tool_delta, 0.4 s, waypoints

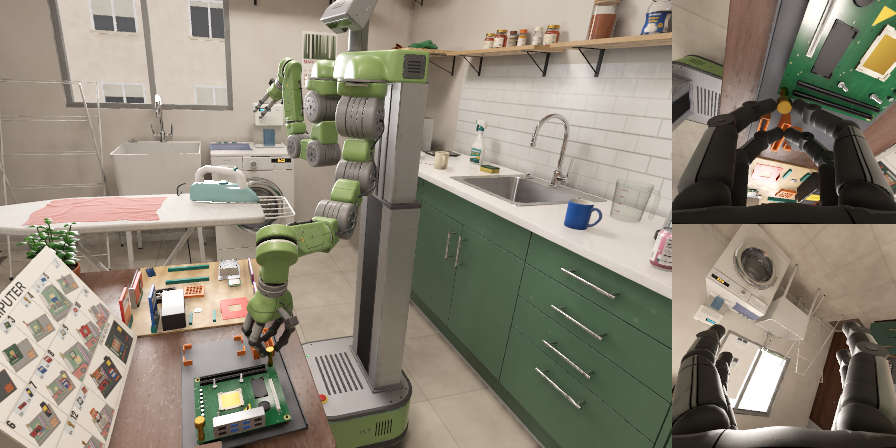R -297 126 1898, -44 62 65, -55 39 -74, 126, tips 18 -74 147, 18 74 147, -18 74 147, -18 -74 147. L -132 558 749, -12 98 13, -78 -1 -62, 16, tips 19 16 147, 18 -16 146, -18 -7 144, -18 8 144. Base. Camera 1381, 1 34 94, 100 -4 0

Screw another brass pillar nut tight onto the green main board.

R500500500500500500500t500500500i500500500m500500500r500500500 L508514499480502390506t500503500i500497500m500494500r500506500 B500500500
